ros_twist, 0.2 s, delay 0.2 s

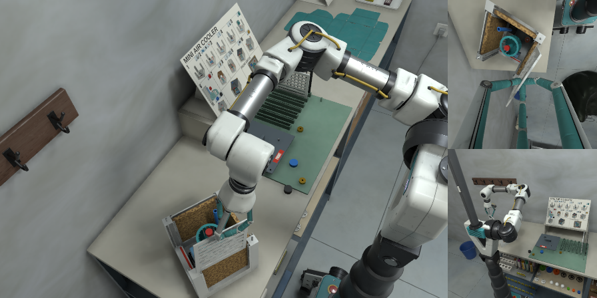R 407 250 359, 18 20 -96, -84 54 -5, 3, tips 0 -8 200, 6 4 199, -7 4 200. Base. Camera 148 586 1217, 36 -52 -78, -87 -49 -7

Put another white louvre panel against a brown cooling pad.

twist: {linear: {x: -0.017, y: -0.025, z: -0.002}, angular: {x: 0.00, y: 0.00, z: 0.00}}
gripper: {position: 0.000}
thumb: {thumb_x: 0.000, thumb_y: 0.000, thumb_z: 0.000}
index: {index_x: 0.000, index_y: 0.000, index_z: 0.000}
middle: {middle_x: 0.000, middle_y: 0.000, middle_z: 0.000}
cmd_vel: {linear: {x: 0.000, y: 0.000}, angular: {z: 0.00}}
